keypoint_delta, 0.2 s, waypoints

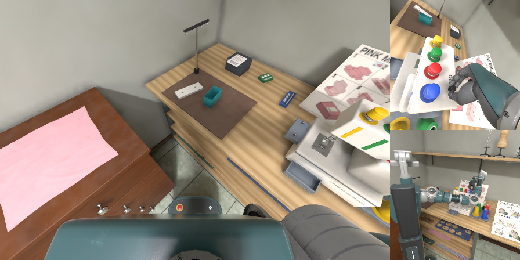R 628 274 146, 0 100 0, -34 0 94, 13, tips 15 31 124, 24 58 126, 7 59 125, -10 40 66, -22 39 59. Base. Head 0 59. Camera 538, 0 86 52, 100 0 0

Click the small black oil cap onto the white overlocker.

R500499499499501506503501498t500499500i500494500m500498500r500500499l500500500 B500500500
